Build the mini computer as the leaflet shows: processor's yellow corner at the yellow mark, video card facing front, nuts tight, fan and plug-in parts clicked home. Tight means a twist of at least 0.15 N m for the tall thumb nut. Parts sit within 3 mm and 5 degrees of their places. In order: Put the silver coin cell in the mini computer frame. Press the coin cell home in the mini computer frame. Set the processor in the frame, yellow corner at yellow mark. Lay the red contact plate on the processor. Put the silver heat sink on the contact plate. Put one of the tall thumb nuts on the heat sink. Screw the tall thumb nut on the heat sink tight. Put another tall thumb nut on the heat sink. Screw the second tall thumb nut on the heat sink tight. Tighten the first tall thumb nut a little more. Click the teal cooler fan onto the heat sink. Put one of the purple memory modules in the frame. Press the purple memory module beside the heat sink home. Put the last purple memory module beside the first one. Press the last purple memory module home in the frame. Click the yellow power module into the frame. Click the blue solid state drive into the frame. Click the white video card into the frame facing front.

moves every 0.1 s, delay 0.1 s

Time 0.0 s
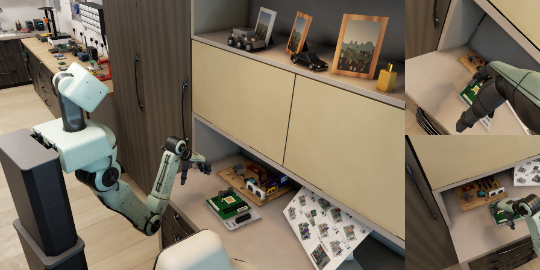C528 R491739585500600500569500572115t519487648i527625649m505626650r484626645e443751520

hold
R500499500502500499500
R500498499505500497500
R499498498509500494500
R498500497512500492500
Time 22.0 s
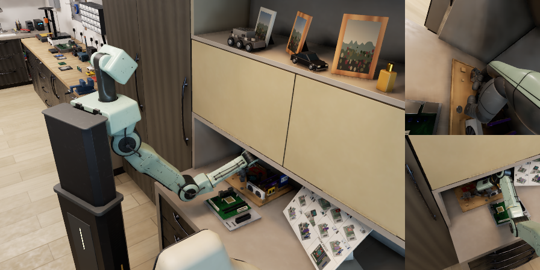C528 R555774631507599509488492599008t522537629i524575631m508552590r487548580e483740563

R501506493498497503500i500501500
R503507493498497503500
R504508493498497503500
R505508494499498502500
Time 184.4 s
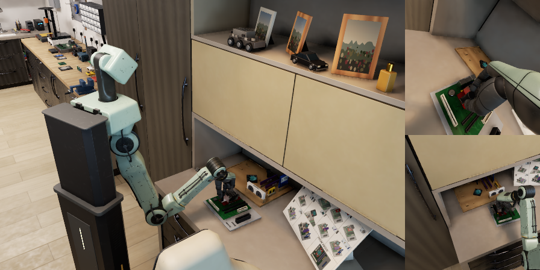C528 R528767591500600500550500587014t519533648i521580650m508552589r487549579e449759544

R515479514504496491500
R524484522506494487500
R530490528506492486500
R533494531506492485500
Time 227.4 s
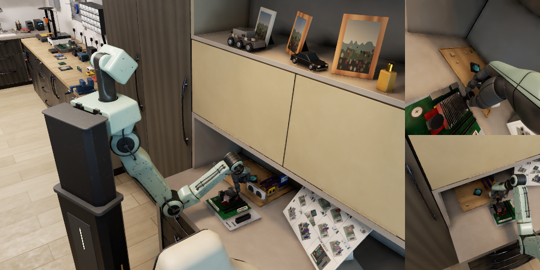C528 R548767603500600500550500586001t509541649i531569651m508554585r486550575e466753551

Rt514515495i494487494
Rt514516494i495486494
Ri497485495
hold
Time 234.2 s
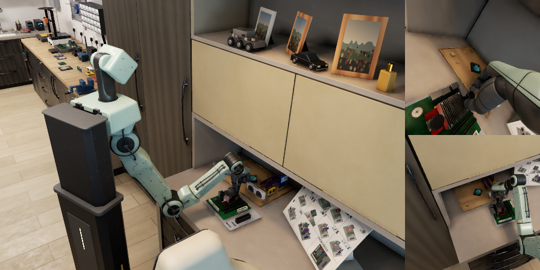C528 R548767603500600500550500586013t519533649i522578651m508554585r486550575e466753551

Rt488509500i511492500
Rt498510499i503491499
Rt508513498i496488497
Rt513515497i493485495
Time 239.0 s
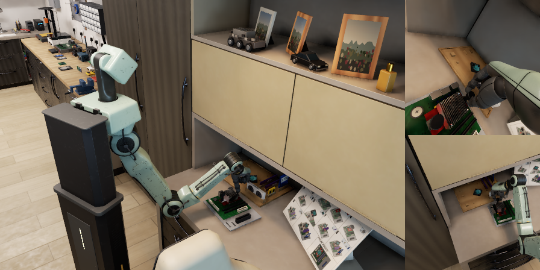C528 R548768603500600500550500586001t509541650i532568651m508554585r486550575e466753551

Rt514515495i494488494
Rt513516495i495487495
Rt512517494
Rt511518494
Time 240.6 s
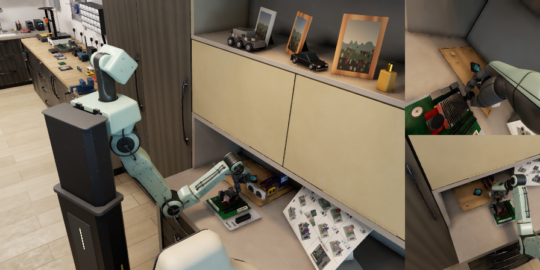C528 R548768603500600500550500586000t505544649i535566651m508554585r486550575e466753551

Rt514509498i494490495
Rt515511497i494490495
Rt515512497i493489495
Rt516513496
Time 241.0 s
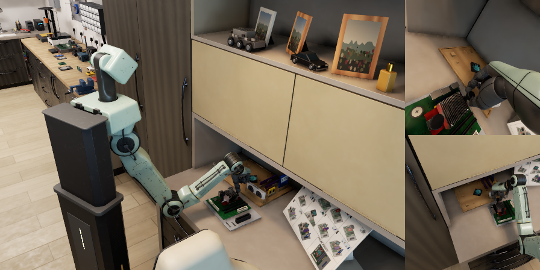C528 R548768603500600500550500587001t508541649i531569650m508554585r486550575e466753551

Ri495487495
Rt516516495i496486495
Ri496486495
Rt510517495i498486495
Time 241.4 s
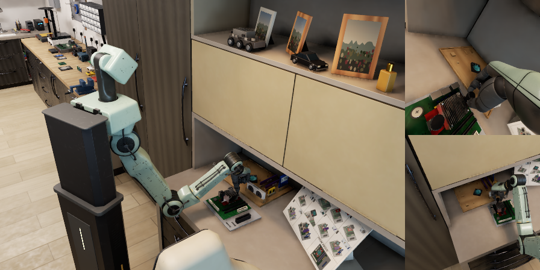C528 R548768603500600500550500587005t512538649i524571651m508554585r486550575e466753551

Rt509510497i499492497
Rt508500499i499502499
Rt508496500i498506500
Ri499505500
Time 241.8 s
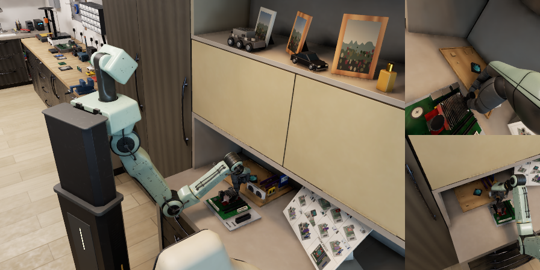C528 R548768603500600500550500587009t517536649i521574650m508554585r486550575e466753551

hold
Rt499499500i501501500
Ri501501500
Rt500501500i499500500
Rt499500500i499501500m500499504r500499503
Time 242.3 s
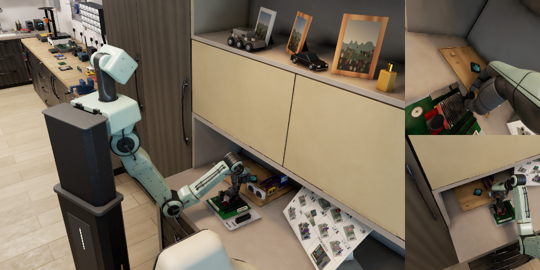C528 R548768603500600500550500586013t520533649i521578650m508554585r486550575e466753551

Rm500499505r501498505
hold
R500497500
R500492500
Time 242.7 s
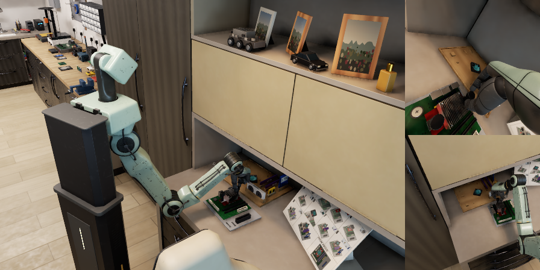C528 R548767603500600500550500586013t519534649i520579650m508552589r487548580e466753551

R500492500
hold
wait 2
Rt500497501i500504501m499500502
Rt500486502i501516502m499502517
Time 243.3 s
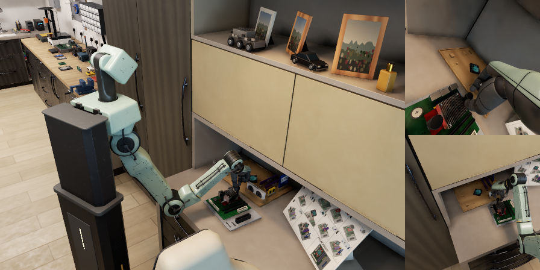C528 R548765603500600500550500586013t519534649i520579650m508552589r487548580e467752551

Rt500472502i504529502m497521544
Rt501466500i508534499m499555554
Rt501469497i507526497m501567538
Rt500480496i506515497m503551514
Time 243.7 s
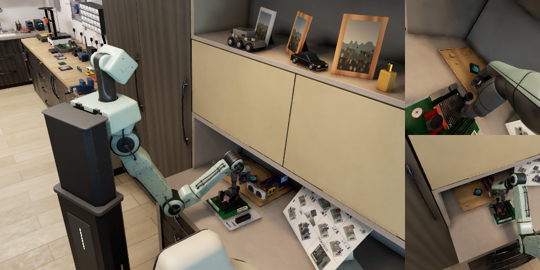C528 R548765603500600500550500586080t519502651i526613652m505589644r487548580e467752551

Ri503508498m502520500
Rt500496499m501507500
Rm500503500
hold
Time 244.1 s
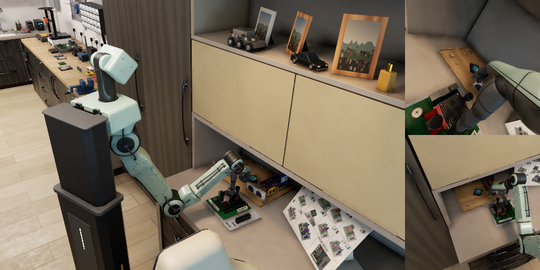C528 R548765603500600500550500586115t519487647i530624649m508623649r487548580e467752551

Ri500501500
Rt500501500i500498501m500499500
R500498500t500504501i500493501m500496500
R500495500t500507501i500490501m500492500
R500494500t500509501i500490500m500490500
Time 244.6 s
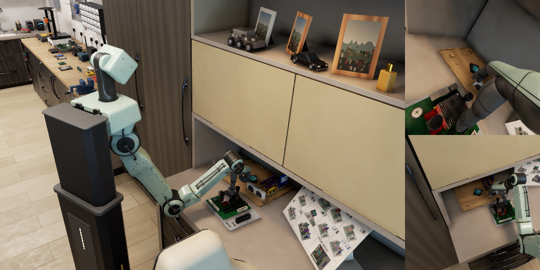C528 R548765603500600500550500586115t520489648i530622650m508624650r487548580e467752551

R499494500t500510500i500491499m500489500
R499495499t500510500i500490499m500489500
R499497499t500511500i500490500m500490500
R500501499t500511500i500490500m500490500
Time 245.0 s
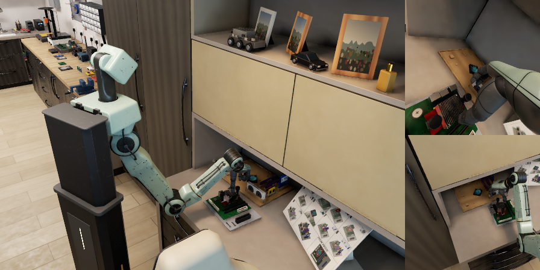C528 R548763602500600500550500586089t520501649i530608650m508610650r487548580e468752552

R500504500t500511500i500490500m500489500
R500506500t500511500i500489500m500489500
R500506500t500510500i500489500m500489500
R500506500t500510500i500489500m500489500
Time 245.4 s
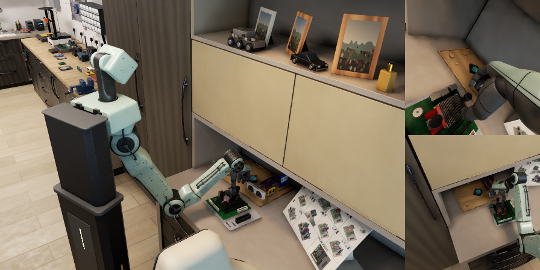C528 R548764602500600500550500586062t520515649i530595650m508597650r487548580e467752551

R500506500t500509500i500495500m500489500
R499506500t500509500i500495500m500495500
R499505500t500503500i500496500m500496500
R500504500t500503500
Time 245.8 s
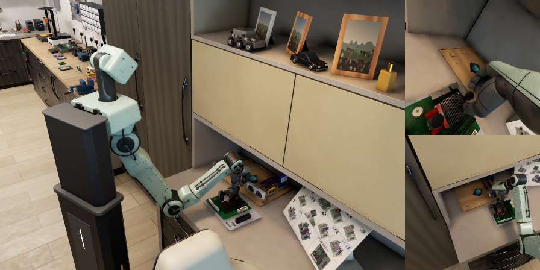C528 R547767602500600500550500586039t520526649i530585650m508584650r487548580e466753551

Ri500499500
Rt499500500
Rt500501500
hold
Rt500504500i500497500m500496500
Rt500506500i500495500m500495500
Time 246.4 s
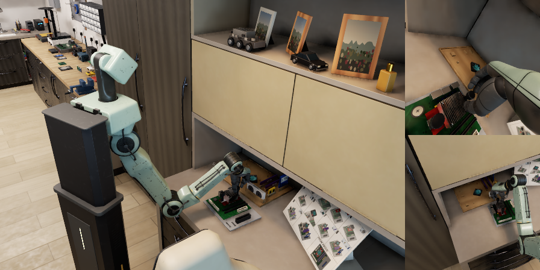C528 R548768602500600500550500586034t519529649i530582650m508582650r487548580e466753551

Rm500495500
Rt500505500i500495500m500495500
Rt500505500i500495500m500495500
Rt500505500i500495500m500495500
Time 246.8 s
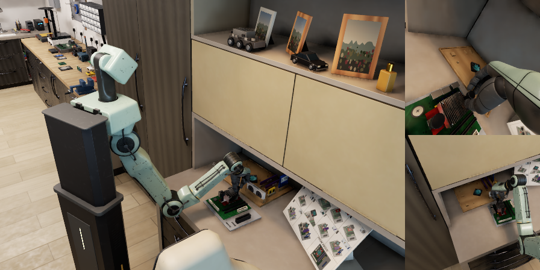C528 R548768602500600500550500586022t520535649i530576650m508576650r487548580e466753551

Rt500505500i500495500m500499500
Rt500508498i500497499m500496498r500500499
Rt502520493i499491496m500491495r500500497
Rt503527489i498488495m499486494r500500496
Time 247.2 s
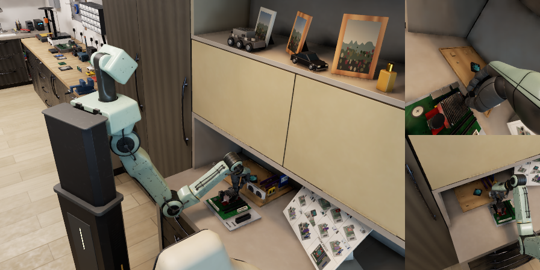C528 R547768602500600500550500586014t520540649i531572650m508573650r487548579e466753551

R500500500500505499500t502522492i498490496m499489495r500500496
R500499501500513499500r500500497
R500499501500517500500t503522492i498490497r500500497
R500499500501518500500t504523491m500489495r500500497
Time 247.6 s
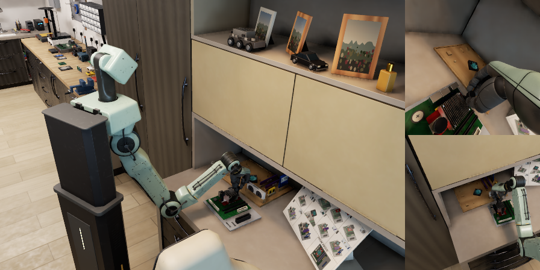C528 R547768602500600500563500578013t517540648i531571649m508573649r487549574e462754551

R501499500500518500500t506527490i498489496m500486494r500501497
R501499500500518499500t508530488i497487495m499484493r500501497
R501499500500518499500r500501497
R501499500500518500500t510530488r500501497
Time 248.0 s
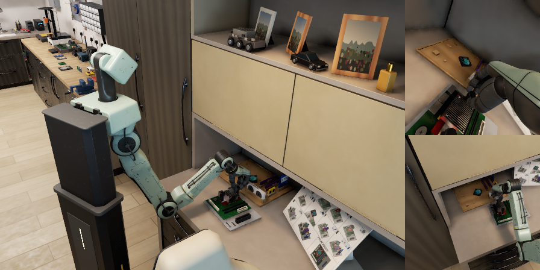C528 R547768603501600500581499558012t515540648i530570649m507573649r487550570e458756552

R501499499500518500500
R501499499500518500500t512530488r499501498
R501499499499519500500
R501499499499519500500
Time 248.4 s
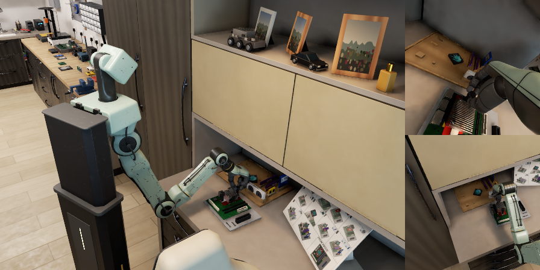C528 R547768603500600501593500538012t514541648i530570649m507573650r486551568e456756553

R501499499500518500500
R501499499500518500500t514530488r500501500
R501499498499519500500
R501499498499519500500
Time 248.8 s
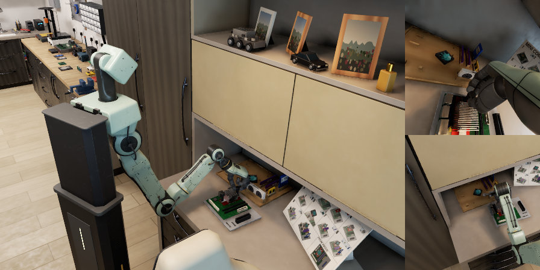C528 R547768603500600501599499512011t513541647i531569649m507574650r486551567e455756556

R501498498500513500500t516530488m500483492
R500498498500506500500
Rt518530487
hold
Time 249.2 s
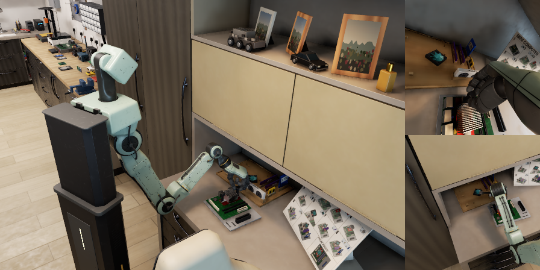C528 R547768603501600501600499497011t513541647i531569649m508574650r486552567e455755558

hold
R500499500500500500500
Rt519530488i497488495m499482492
R500499499
hold
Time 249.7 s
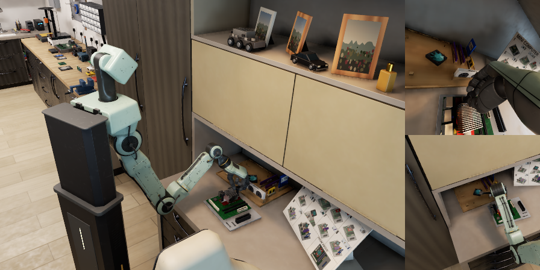C528 R547768603501600501600499498011t514541647i531569649m507574650r486552567e455756558

R500500500500500500500t520530487
hold
hold
hold
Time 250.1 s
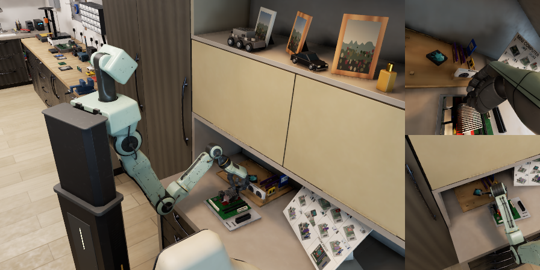C528 R547768603501600501600499499011t516541647i531569649m507574650r486552567e455756558

Rt515526490i497490496m500485493
Rt507511497i499496498m500493497
Rt500499500i501500500m500499500
Ri500501500m500501500
hold
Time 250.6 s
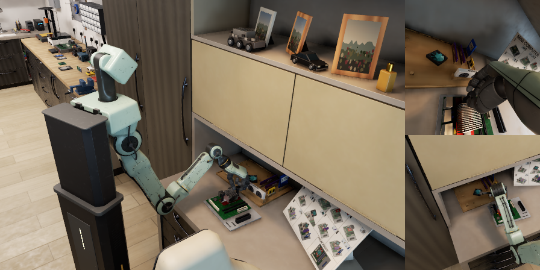C528 R547768603501600501600499499014t515539648i532570649m507575650r486552567e455756558

Rt501500500i499501500m500501500
Rt501499500i500502500m500502500
Rt502493500i500507500m500506500r500499502
Rt503490500i500511500m501509499r501498507
Rt503493501i500509501m501505500r501497508
Rt502498501i500504501m501501500r500498508
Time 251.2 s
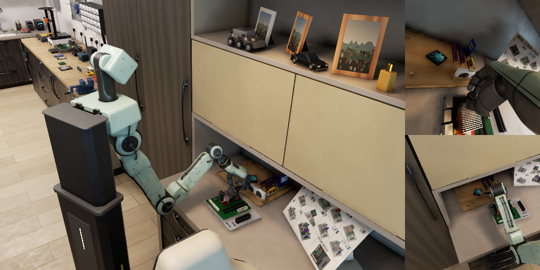C528 R547768603501600501600499498031t518531648i531580649m507583649r486550572e455756558

R500495499500501500500m500498500r500499505
R500489498499502501500m500498500r500500504
R501486499
R500488499
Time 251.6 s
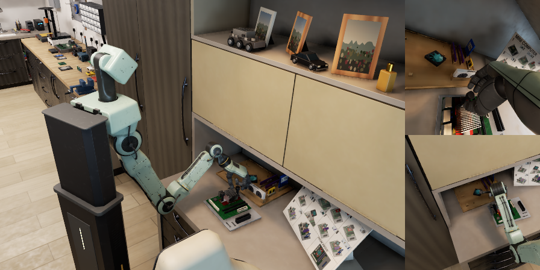C528 R547765603500600500600500496032t519531649i531582650m508582650r487548579e457754559

R500492500
R500496500
hold
hold
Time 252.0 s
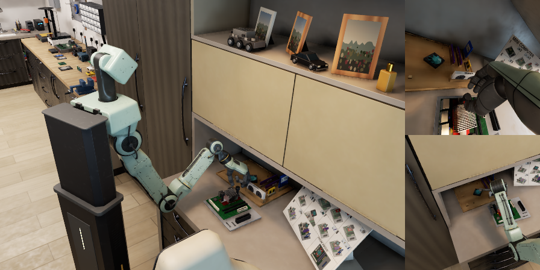C528 R547762603500600500600500496032t519531649i531582650m508582650r487549580e458754560

R498496499501496498500
R496492498501492496500
R492490495501488495500
R490491494501484495500
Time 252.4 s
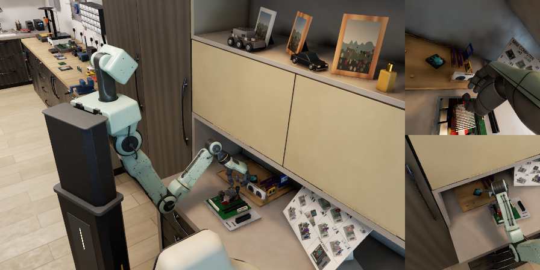C528 R547760602503600501600497502032t519531649i531582650m508582650r487549580e457755559

R488493493501482495500
R487494492501482496500
R487495492501482497500
R487497492500481497500
